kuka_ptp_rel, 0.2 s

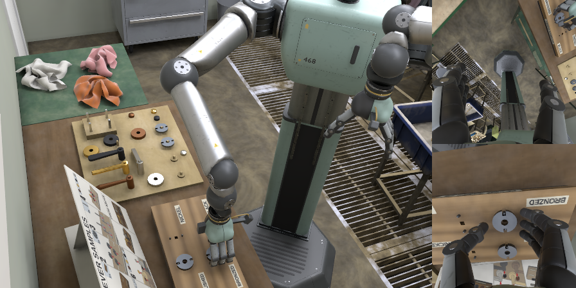R joints 82 26 -107 76 -68 -3 104, 581 -173 68, 1 0 -100, 80 60 1, 57, tips 0 -38 145, 23 36 147, 0 37 147, -23 36 147. L joints 129 33 -96 125 -84 35 -88, 395 117 428, 0 0 -100, 0 -100 0, 126, tips 0 76 145, 23 -74 147, 0 -74 147, -23 -74 147. Torso joints 877. Base. Camera 1307 -10 1160, -71 -18 -68, -31 95 6

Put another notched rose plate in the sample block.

R: PTP_REL {A1 1.90, A2 3.42, A3 -0.51, A4 6.01, A5 -0.56, A6 -0.38, A7 2.27}
R: GRIP(61.0)
L: PTP_REL {A1 -0.07, A2 -0.04, A3 0.01, A4 0.11, A5 0.08, A6 -0.10, A7 0.17}
SET_torso({t1 0.9})
